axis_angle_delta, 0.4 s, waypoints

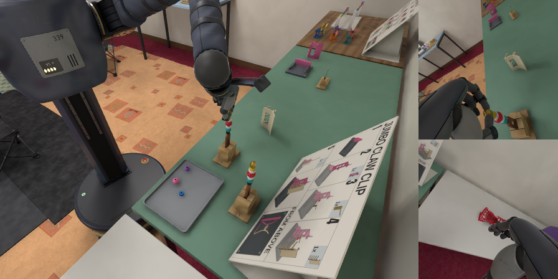R 477 -295 384, 0 0 -100, 100 0 0, 96, tips 15 -12 123, 21 106 124, 4 106 125, -13 107 122, -28 104 102. L 544 308 181, 0 0 -100, 53 -85 0, 2, tips 18 -34 106, 18 -58 108, 7 -44 66, -10 -40 59, -21 -39 54. Base. Camera 903 -51 584, -56 44 -70, 63 77 -1

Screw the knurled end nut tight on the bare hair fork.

right position: 0.0 0.1 0.0
left position: 0.1 0.3 0.0; rotation: 0.00 0.00 -1.00 49.3; gripper: 0.0; thumb: 0.0 -0.4 -0.2; index: 0.1 0.5 -0.3; middle: 0.0 -0.1 -0.3; ring: -0.1 -0.2 -0.2; little: 0.0 -0.1 -0.2
base: 0.0 0.0 0.0
